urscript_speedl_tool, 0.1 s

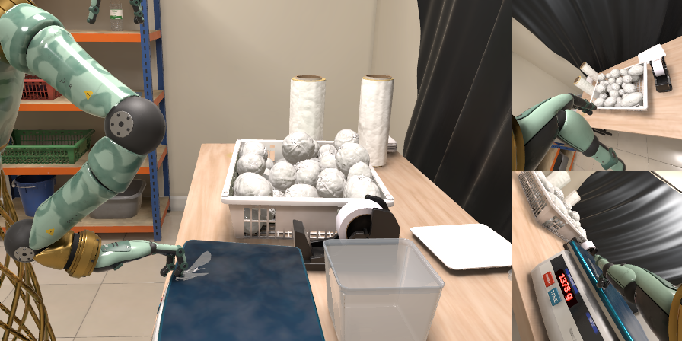R -145 402 635, 45 89 10, 80 -45 41, 0, tips 54 80 67, 19 60 86, 5 77 94. L -258 16 932, 0 100 0, -68 0 -73, 81, tips 13 10 103, 18 -89 104, 3 -89 105. Camera 502, 0 32 95, 100 -1 0

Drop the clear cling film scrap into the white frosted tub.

speedl(in_tool([-0.001, -0.032, -0.036, 0.00, 0.00, 0.00]), a=5) # right
rq_move(255) # right
set_thumb([0.000, 0.000, 0.000]) # right
set_index([0.000, 0.044, 0.011]) # right
set_middle([0.000, 0.000, 0.000]) # right
speedl(in_tool([0.005, -0.012, 0.002, 0.00, 0.00, 0.00]), a=5) # left
rq_move(0) # left
set_thumb([0.000, 0.000, 0.000]) # left
set_index([0.000, 0.000, 0.000]) # left
set_middle([0.000, 0.000, 0.000]) # left
